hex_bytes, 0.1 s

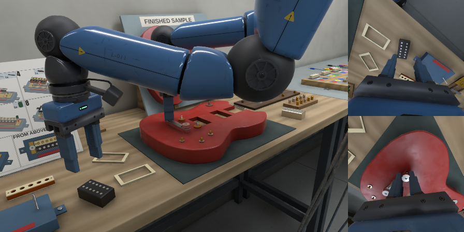R -28 261 718, 1 100 0, -8 0 100, 21. L -188 238 427, 0 100 0, -50 0 -86, 48. Base. Camera 340, -2 35 94, 100 5 0

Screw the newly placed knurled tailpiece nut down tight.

800800800800800800DFD8008008008008008007DE800800800
